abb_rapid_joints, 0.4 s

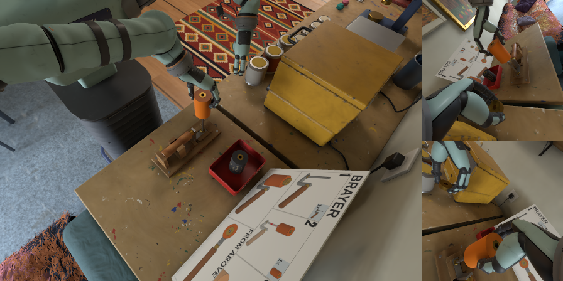R joints 125 27 -92 97 -121 70 -120, 459 129 186, 0 0 -100, 90 44 0, 41, tips 12 11 104, 18 66 105, 3 65 105. L joints 127 108 -121 123 125 -50 -3, 427 309 165, 0 0 -100, -71 70 0, 21, tips 13 -22 105, 17 -56 105, 3 -55 105. Torso joints 222. Base. Camera 735 -135 644, -32 36 -88, 70 71 4
T_ROB_R: MoveAbsJ [124.8,27.2,-92.0,97.4,-121.2,70.3,-120.1], vmax, fine, tool0;
T_ROB_R: g_MoveTo 41.3;
T_ROB_R: Set_thumb [12.3,11.4,104.4];
T_ROB_R: Set_index [17.5,65.5,105.1];
T_ROB_R: Set_middle [3.0,65.0,105.4];
T_ROB_L: MoveAbsJ [126.9,107.7,-120.6,123.4,125.3,-49.7,-2.7], vmax, fine, tool0;
T_ROB_L: g_MoveTo 20.6;
T_ROB_L: Set_thumb [12.8,-22.3,104.7];
T_ROB_L: Set_index [17.2,-56.2,105.4];
T_ROB_L: Set_middle [2.7,-54.8,105.4];
Set_torso [222.3];
Set_base [0.0,0.0,0.0];

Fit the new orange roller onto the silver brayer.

T_ROB_R: MoveAbsJ [124.1,26.7,-92.5,97.8,-122.3,69.8,-118.9], vmax, fine, tool0;
T_ROB_R: g_MoveTo 26.3;
T_ROB_R: Set_thumb [13.6,29.1,101.5];
T_ROB_R: Set_index [17.0,55.1,103.4];
T_ROB_R: Set_middle [3.5,57.6,103.7];
T_ROB_L: g_MoveTo 5.6;
T_ROB_L: Set_thumb [12.9,-32.4,102.4];
T_ROB_L: Set_index [16.9,-50.9,104.2];
T_ROB_L: Set_middle [3.2,-49.6,103.6];
